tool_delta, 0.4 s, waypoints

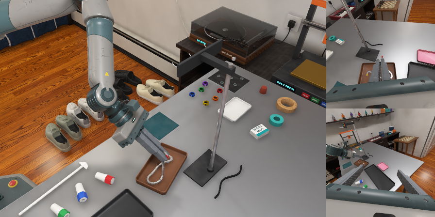R -342 568 262, 88 43 20, 8 28 -96, 128. L 7 727 576, 68 70 -24, -34 0 -94, 5. Camera 838, 1 68 74, 100 -1 0

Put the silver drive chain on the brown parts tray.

R500500500500500500500 L452462532500499500495
